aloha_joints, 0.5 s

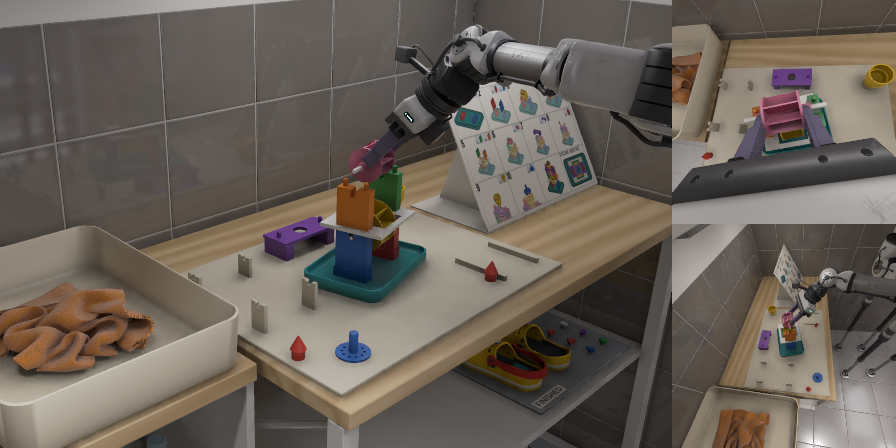R joints -96 105 85 129 107 56 -53, 702 206 217, 64 10 -76, 15 -99 0, 49. Torso joints 639. Base. Camera 28 1183 590, 57 -73 -38, -78 -62 2
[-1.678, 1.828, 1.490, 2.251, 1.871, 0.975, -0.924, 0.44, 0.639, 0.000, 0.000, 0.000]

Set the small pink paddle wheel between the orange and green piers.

[-1.672, 1.804, 1.529, 2.259, 1.925, 0.966, -0.944, 0.38, 0.639, 0.000, 0.000, 0.000]
